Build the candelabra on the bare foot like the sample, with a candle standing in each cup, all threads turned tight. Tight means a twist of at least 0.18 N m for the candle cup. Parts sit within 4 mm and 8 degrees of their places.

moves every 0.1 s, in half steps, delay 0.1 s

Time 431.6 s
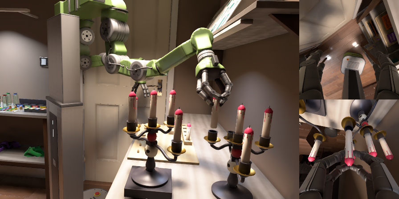C510 R552525407511577437598500518015t518485647i518516647m482506643r482494643e490508491 L482563670500600500576500435126t518574647i518426647m482426647r482574647e420496623

R495512503
R495516503i499482493
R496512501i499482493
R497512499i499482493
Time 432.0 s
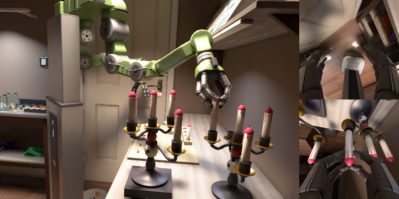C510 R552527407511577437598500518015t518485647i518516647m482506643r482494643e490509491 L482563670500600500576500435126t518574647i518426647m482426647r482574647e420496623

R497514499i499482493
R497518502i499482493
R497518502t500510496i499486495m500494498r500505498
R498514501t500503499i500495499m500498499r500502499
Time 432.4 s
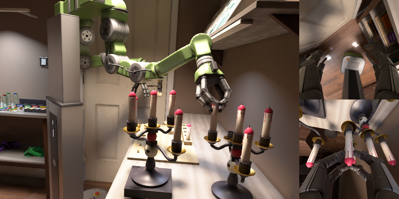C510 R552531407511577437598500518015t518485647i518516647m482506643r482494643e489510492 L482563670500600500576500435126t518574647i518426647m482426647r482574647e420496623

R497508499t500499500i500501500m500501500r500499500
Rt500499500i500501500r500499500
Rt500498500i500502500m500502500r500498500
Rt500498500i500502500m500502500r500498500
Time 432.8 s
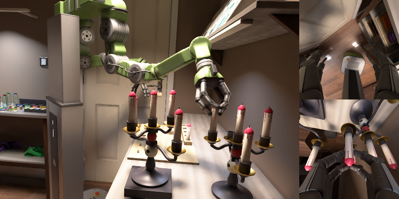C510 R552533407511577437598500518019t518484647i518518647m482507644r482493643e489511492 L482563670500600500576500435126t518574647i518426647m482426647r482574647e420496623

Rt500494500i500505500m500508501r500492501
Rt500490499i500510499m500515502r500485502
Ri500507499m500515502r500485502
Rt500495500i500504500m500512502r500488502
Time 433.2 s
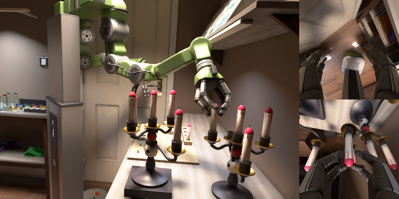C510 R552533407511577437598500518029t518478647i518523647m482514644r482486644e489511492 L482563670500600500576500435126t518574647i518426647m482426647r482574647e420496623

hold
Rm500504501
hold
R497494502r500499500
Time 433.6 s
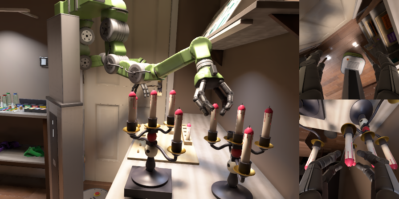C510 R552533407511577437598500518038t518473647i518527647m482526646r482474646e489511492 L482563670500600500576500435126t518574647i518426647m482426647r482574647e420496623

R494480516
R491464530r500499500
R490458546499502498500
R490466557500504500500i500501500m500501500r500499500
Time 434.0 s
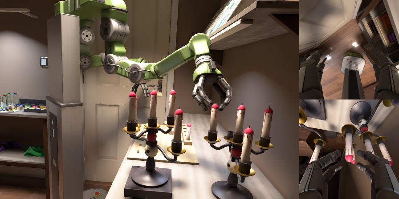C510 R551528411512577437598500518038t518473647i518527647m482527647r482473646e488511494 L482563670500600500576500435126t518574647i518426647m482426647r482574647e420496623

R495490578500506500500
R498512598500508500500t500499500m500502500r500499500
R499532614500508500500m500501500
R501540620501508502500i500501500m500501500r500499500
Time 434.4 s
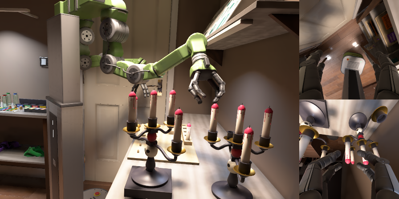C510 R551527425510576436599499514039t518472647i518528647m482527647r482473646e486512502 L482563670500600500576500435126t518574647i518426647m482426647r482574647e420496623

R501546623501508502500
R501548623501510502500t500499500i500501500m500501500r500499500
R501552620500510500500r500499500
R503552619502510499500t500499500i500501500m500501500r500498500
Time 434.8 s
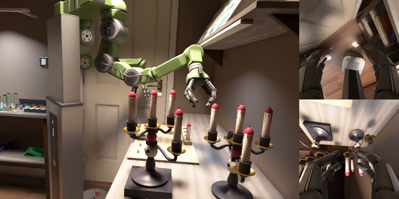C510 R551537453505576436600500507041t518471647i518528647m482529647r482472646e480517513 L482563670500600500576500435126t518574647i518426647m482426647r482574647e420496623

R503554619503508501500m500501500r500499500
R502554617501508502500t500499500i500502500m500501500r500499500
R500556618501508502500i500501500m500501500
R502558617502510499500t500499500i500501500m500501500r500499500
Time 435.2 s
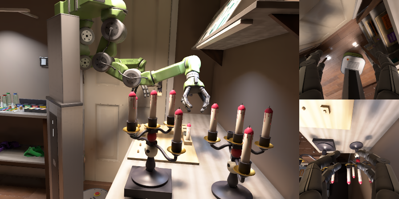C510 R552547477501576435600500502043t518470647i518530647m482529647r482471646e477519520 L482563670500600500576500435126t518574647i518426647m482426647r482574647e420496623

R502560617502510499500
R502560614501510502500
R502558600501508502500
R503554583503506501500t500499500i500501500m500501500r500499500
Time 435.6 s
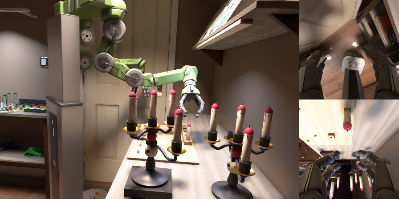C510 R553559500497576435600500495044t518470647i518530647m482530647r482470646e478519527 L482563670500600500576500435126t518574647i518426647m482426647r482574647e420496623

R499546556502504499500
R498538533502504499500
R497522514
hold
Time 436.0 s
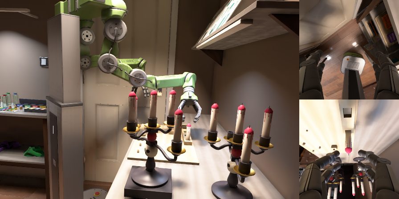C510 R553568510495576435600499492046t518469647i518531647m482531647r482469646e481519531 L482563670500600500576500435126t518574647i518426647m482426647r482574647e420496623

hold
hold
hold
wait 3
R497518488t500502500i500498500m500498500r500501500
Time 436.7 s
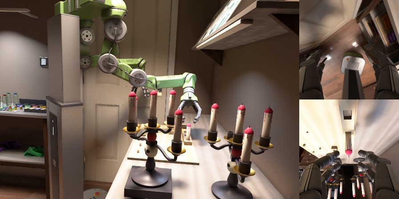C510 R553569511495576436600499492046t518469647i518531647m482531647r482469646e482519531 L482563670500600500576500435126t518574647i518426647m482426647r482574647e420496623

R496536476t500505499i500492499m500493499r500507499
R495542472501502502500t500503500i500497500m500498500r500502500
R496534476t500507500i500494500m500494500r500506500
R497522485500500500500t500510500i500491500m500490500r500509500
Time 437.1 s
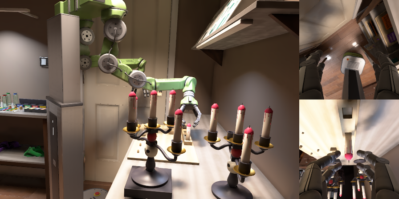C510 R553574508495576436600500491039t518472646i518527647m482527646r482472646e481521530 L482563670500600500576500435126t518574647i518426647m482426647r482574647e420496623

R497508495t500512500i500488500m500488500r500511500
Rt500512500i500488500m500488500r500511500
Rt500505500i500495500m500495500r500510500
Rt500499499i500500499m500495500r500504500
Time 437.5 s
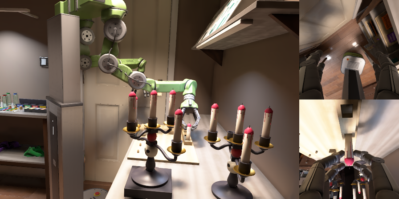C510 R553578505494577436600500491019t518483647i518518647m482518647r482481646e481522529 L482563670500600500576500435126t518574647i518426647m482426647r482574647e420496623

Rt500502499i500496499m500499500
Rt500508498i500490497m500493498r500504498
Rt500513496i500484494m500488495r500511495
Rt500515495i500480492m500485493r500514494
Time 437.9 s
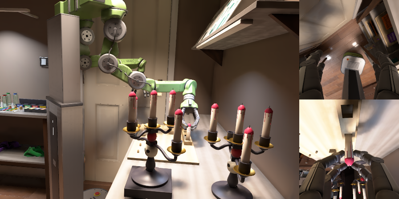C510 R553577505494577436600500491017t518484647i518517647m482512646r482487646e481522529 L482563670500600500576500435126t518574647i518426647m482426647r482574647e420496623

Rt500514494
Ri500480492m500492496
Rt500509497i500485495m500497499r500503499
R497494499t500506498i500489497m500501501r500499501
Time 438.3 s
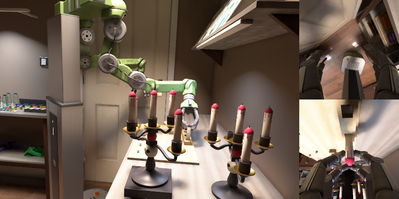C510 R553577505494577436600500491015t518486647i518517647m482505643r482494643e481522529 L482563670500600500576500435126t518574647i518426647m482426647r482574647e420496623

R497480499i500489496
R499462498
R499452496500498500500m500500499
R499446488500494500500
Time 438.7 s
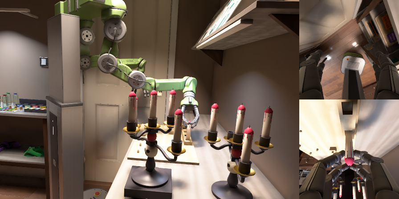C510 R553573505495577436600500491016t518485647i518517647m482507645r482492645e481521529 L482563670500600500576500435126t518574647i518426647m482426647r482574647e420496623

R503446464500488500500
R507444440500482500500
R511438416500476500500
R515432403500472500500
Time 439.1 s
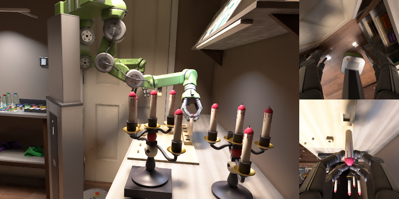C510 R554562497501577436600500501016t518485647i518517647m482507644r482492644e478520527 L482563670500600500576500435126t518574647i518426647m482426647r482574647e420496623

R516432395497470499500
R517432392497468499500t500509497i500488496m500498500r500502499
R518434394497468499500t500510496i500486495m500496499r500503498
R519434393499468498500t500511495i500484494m500494498r500505497
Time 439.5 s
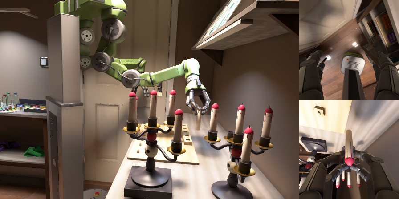C510 R558548475514577438597500523016t518485647i518517647m482507644r482492644e475520521 L482563670500600500576500435126t518574647i518426647m482426647r482574647e420496623

R527438393499468498500t500512495i500483493m500493497r500506497
R533444391500468500500t500513494i500481492m500492496r500507496
R542454394498466501500i500480492r500508496
R551462396497466499500
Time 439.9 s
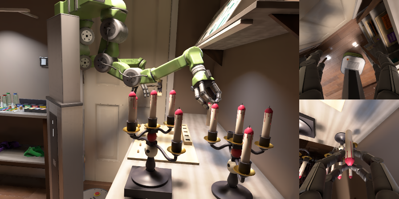C510 R565537453528577443590500543015t518486647i518517647m482505643r482493643e479517514 L482563670500600500576500435126t518574647i518426647m482426647r482574647e420496623

R556476412499470498500
R556488429499474498500
R548498453499480498500
R534502472499486498500
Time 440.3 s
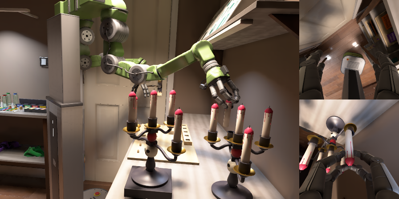C510 R577533436539577449580501561015t518486647i518517647m482505643r482493643e488513503 L482563669500600500576500435126t518574647i518426647m482426647r482574647e420496623

R519502489
hold
Rt500509497i500485495m500497499r500503499
Rt500506498i500490497m500501501r500499501
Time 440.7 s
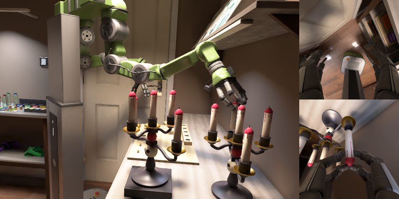C510 R581533434541576450577500564015t518486647i518517647m482505643r482493643e491511500 L482563670500600500576500435126t518574647i518426647m482426647r482574647e420496623

hold
Rt500507497
hold
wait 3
R493506500503500498500
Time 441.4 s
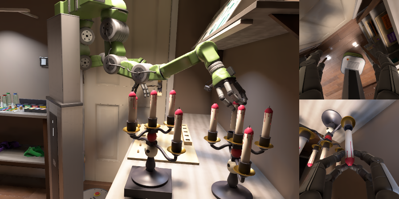C510 R581533434541576450577500564016t518485647i518517647m482507644r482492644e491511500 L482563670500600500576500435126t518574647i518426647m482426647r482574647e420496623

R490512499505500497500
R490514499
R496512501
R496514501
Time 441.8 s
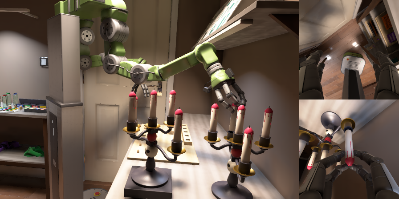C510 R580535434542577452577498564016t518485647i518517647m482507644r482492644e490512500 L482563670500600500576500435126t518574647i518426647m482426647r482574647e420496623

R497514502
R496516501
R497518499t500505498i500492497
R497514499t500502499i500497499
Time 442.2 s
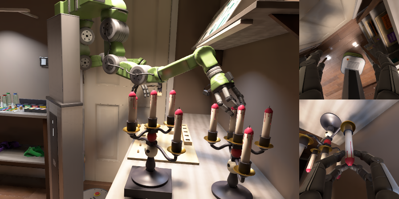C510 R580539434542577452577498564016t518485647i518517647m482507644r482492644e489513501 L482563670500600500576500435126t518574647i518426647m482426647r482574647e420496623

R497508499t500499500i500501500m500501500r500499500
Rt500499500i500501500m500502500r500498500
Rt500498500i500502500m500503500r500497500
Rt500498500i500502500m500503500r500497500
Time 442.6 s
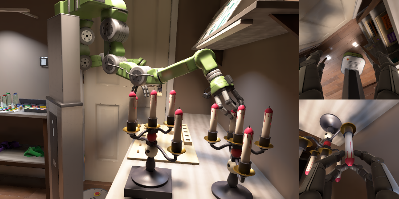C510 R580541434542577452577498564020t518483647i518519648m482508644r482491644e489514501 L482563670500600500576500435126t518574647i518426647m482426647r482574647e420496623

Rt500495500i500505500m500508501r500493501
Rt500490500i500509500m500515502r500486502
Rt500492500i500507499m500515502r500486502
Ri500504499m500511501
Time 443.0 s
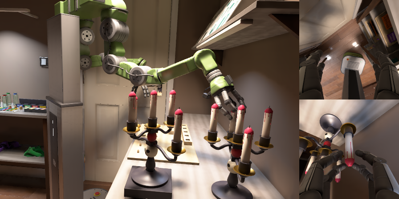C510 R580541434542577452577498564033t518476647i518525648m482518646r482481646e489514501 L482563670500600500576500435126t518574647i518426647m482426647r482574647e420496623

Rm500506500
Rm500503500r500497500
Rm500502500
R495496503t500498499i500502500m500503500r500497500
R484486516
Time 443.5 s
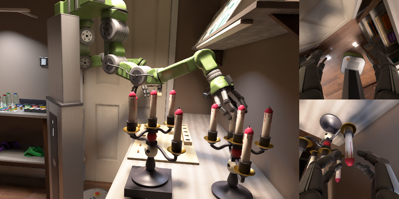C510 R580541434542577452577498564038t518473647i518527647m482526646r482474646e489514501 L482563670500600500576500435126t518574647i518426647m482426647r482574647e420496623

R472474531t500498500r500498500
R457470551t500494500i500506500m500506500r500494500
R446474563t500497500i500503500m500503500r500497500
R439486567t500493500i500508500m500508500r500492500
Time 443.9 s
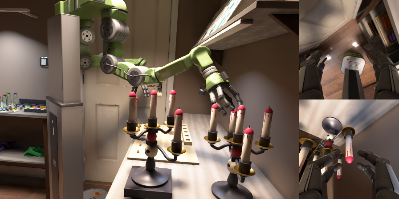C510 R575538439542577452577498564044t518470647i518530647m482529646r482471647e485515504 L482563670500600500576500435126t518574647i518426647m482426647r482574647e420496623

R441500564t500498500i500503500m500503500r500497500
R451514550t500493500i500507500m500508500r500493500
R465518533t500494500i500506500m500506500r500494500
R480512516
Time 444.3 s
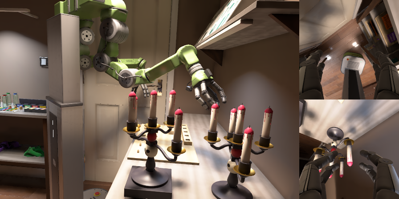C510 R564537452543576452577498564055t518464646i518535647m482535646r482465647e473519512 L481563670500600500576500435126t518574647i518426647m482426647r482574647e420496623

Rm500503500
R497500499
Rr500499500
hold
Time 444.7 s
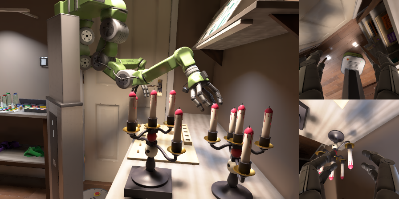C510 R562539454542577452577498564065t518459646i518540647m482541646r482460647e471520514 L482563670500600500576500435126t518574647i518426647m482426647r482574647e420496623

hold
hold
hold
hold
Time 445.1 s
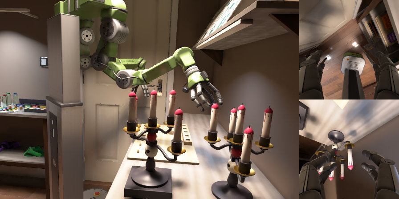C510 R562539454542577452577498564065t518459646i518540647m482541646r482459647e471520514 L482563670500600500576500435126t518574647i518426647m482426647r482574647e420496623

hold
hold
hold
hold
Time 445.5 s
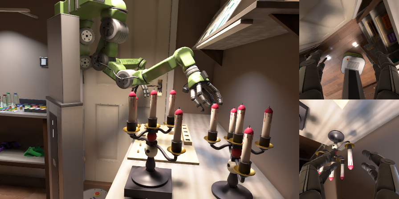C510 R562539454542577452577498564065t518459646i518540647m482541646r482459647e471520514 L482563670500600500576500435126t518574647i518426647m482426647r482574647e420496623

done
